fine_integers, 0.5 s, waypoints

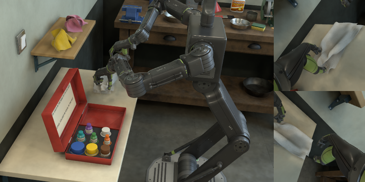R 482 -223 934, 17 -13 -98, 98 -10 18, 40, tips 14 20 124, 24 74 126, 7 74 126, -10 40 66, -21 39 60. L 525 -10 876, 3 -1 -100, -88 48 -3, 62, tips 15 -10 125, 24 -88 126, 6 -87 125, -10 -40 65, -21 -40 58. Base. Camera 212 1746 1965, 6 -84 -53, -99 -10 5
48198,-22285,93423,21873,19533,563,3965,1443,1954,12449,2360,7421,12554,678,7417,12550,-972,3999,6608,-2105,3887,5951,52547,-952,87566,-15888,26904,-410,6228,1513,-1037,12542,2359,-8842,12622,646,-8689,12498,-972,-4028,6455,-2141,-3956,5826,0,0,0

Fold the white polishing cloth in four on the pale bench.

48203,-22287,93419,21873,19534,565,3982,1456,1995,12451,2355,7384,12551,671,7344,12544,-979,3964,6568,-2079,3878,5954,53034,-1544,87667,-15884,26910,-420,5300,1518,-1291,12428,2356,-8045,12514,643,-7922,12533,-974,-4030,6635,-2124,-3863,6001,10,24,1
